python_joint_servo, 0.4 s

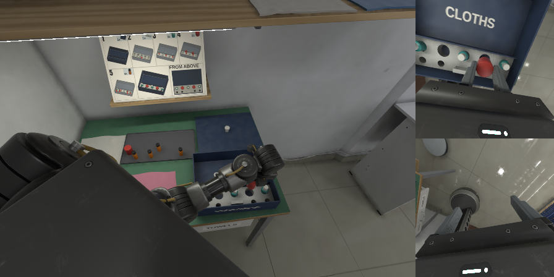R joints -35 127 17 112 -57 19 135, 437 -487 409, 0 0 -100, 0 -100 0, 110. L joints 18 0 -24 90 -9 -104 76, 511 132 125, 11 13 -99, 69 -73 -2, 35. Torso joints 938. Base. Head 38 50. Camera 111 46 829, 51 40 -77, 61 -79 0
right.servo_j([-0.615, 2.224, 0.304, 1.951, -0.994, 0.335, 2.353])
right.gripper.move(0.110)
left.servo_j([0.323, -0.008, -0.427, 1.565, -0.155, -1.818, 1.318])
left.gripper.move(0.035)
torso.move(0.938)
base.move(0.000, 0.000, 0.000)
head.move(0.662, 0.873)

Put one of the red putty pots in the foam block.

right.servo_j([-0.615, 2.223, 0.304, 1.950, -0.994, 0.335, 2.352])
left.servo_j([0.319, 0.002, -0.464, 1.463, -0.142, -1.704, 1.343])
left.gripper.move(0.029)
